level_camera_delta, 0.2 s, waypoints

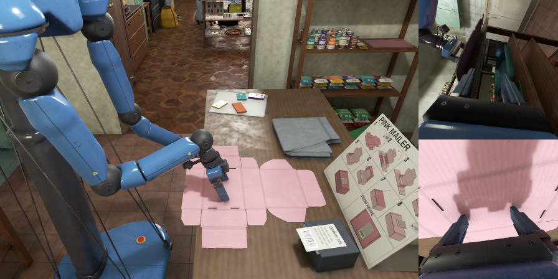R 40 752 789, 34 94 -1, 2 0 100, 94. L -85 835 994, 40 0 -92, 0 100 0, 58. Base. Camera 1571, -1 56 83, 100 2 0

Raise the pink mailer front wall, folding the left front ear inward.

R500501500 L500500500500500500500 B500500500
